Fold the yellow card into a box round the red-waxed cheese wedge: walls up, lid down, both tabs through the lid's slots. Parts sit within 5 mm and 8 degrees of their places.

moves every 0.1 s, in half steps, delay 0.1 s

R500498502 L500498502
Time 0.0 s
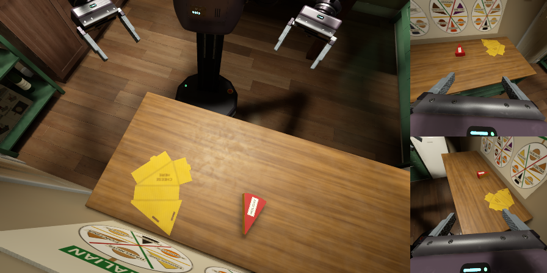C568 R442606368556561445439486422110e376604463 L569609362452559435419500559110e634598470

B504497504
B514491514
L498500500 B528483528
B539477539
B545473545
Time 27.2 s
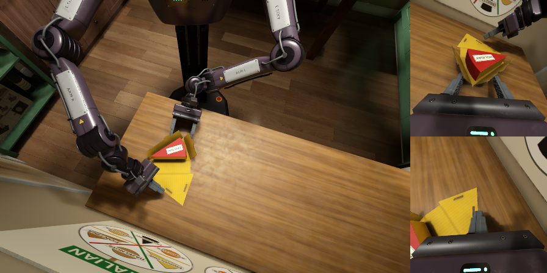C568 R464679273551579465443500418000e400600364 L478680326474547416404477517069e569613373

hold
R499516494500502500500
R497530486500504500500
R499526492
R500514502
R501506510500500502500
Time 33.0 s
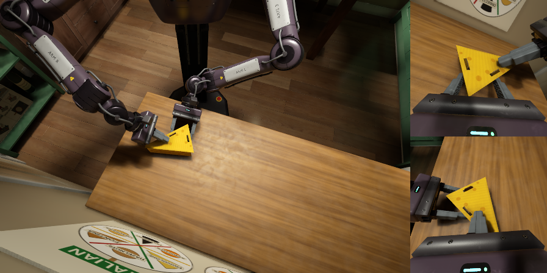C568 R467671321561578488480500402000e376595382 L478680327474547416404477517068e569613373

R502496502
R502494502
hold
hold
hold
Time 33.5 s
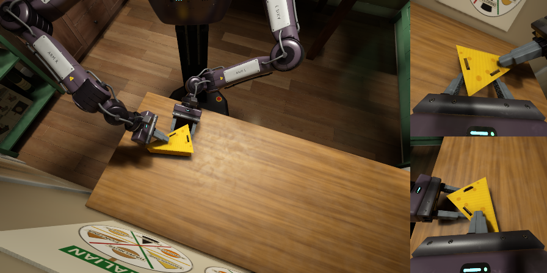C568 R467671321560579488480500402000e376594382 L478680326474547416404477517068e569613373

hold
R502482502 L508498525500500500540
R500466504500500500540 L516498548500500500540
R496454504500500500540 L520492562502502496540
R487448505500500500540 L522484566507506489540e512492499
R477446508500500500540 L519474558510508483540e533492507
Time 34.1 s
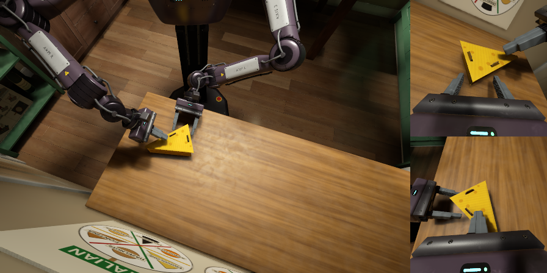C568 R466665321560579488480500402000e375592383 L481679335473548417404478518068e568611371

R467448509500500502540 L514468546512512479540
R465452509500500502540 L509462533514512477540
R467456509500500500540 L507462527514512477532
R473466507500500500540 L508470523512510481500
R481476506500500500539 L508478517507508487500
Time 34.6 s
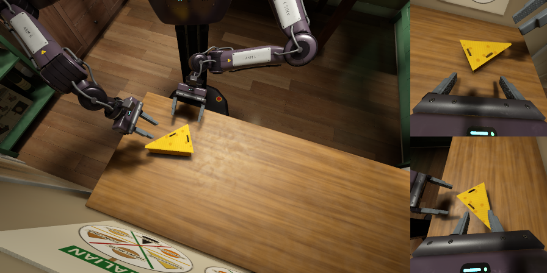C568 R458651323560579488480500402049e369586389 L484671346476563426404494526107e580611376

R491486505 L505488509503506492500
R496494502 L504496504
R500498502
hold
L502498502500500500500
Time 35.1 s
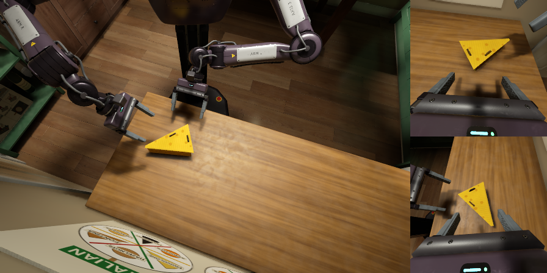C568 R455648323560579488480500402088e368584391 L485668348478567429405500530110e584615382

L502498504
L502500504
hold
hold
hold
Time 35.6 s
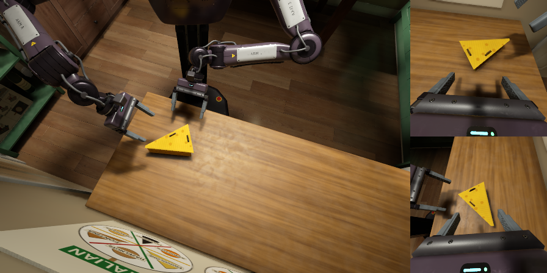C568 R455648323560579488480500402088e368584391 L485668348478567429405500530110e584615382

hold
R502498502
hold
hold
hold
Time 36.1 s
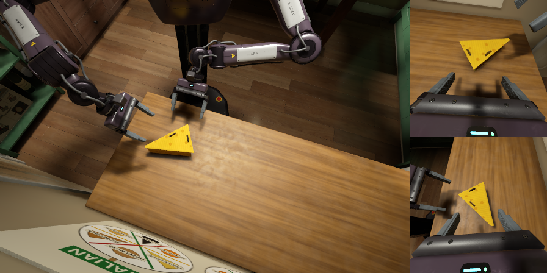C568 R455648323560579488480500402088e368584391 L485668348478567429405500530110e584615382

done
